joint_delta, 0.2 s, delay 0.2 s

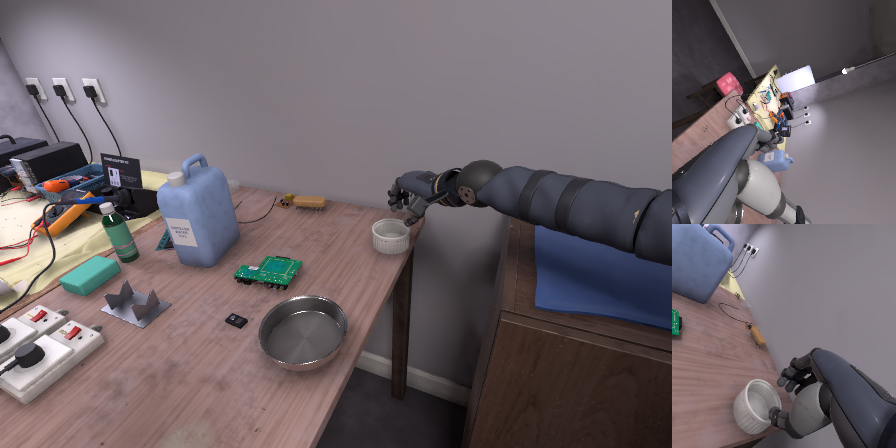R joints 12 18 27 64 -3 -21 12, 558 -595 115, 32 -28 -90, 75 -51 42, 28, tips 15 25 124, 21 68 125, 4 68 125, -12 69 122, -28 71 109. L joints 11 15 -16 114 -135 35 -90, 570 49 449, 30 -94 17, -92 -24 31, 96, tips 15 12 123, 21 -106 124, 4 -106 125, -13 -107 122, -28 -104 102. Torso joints 858. Camera 382 35 492, 40 -75 -52, -90 -43 -7

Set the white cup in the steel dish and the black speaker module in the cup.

R544475544408434580508501t500500500i500501500m500499500r500501500l500500500 L500501500500501499499500
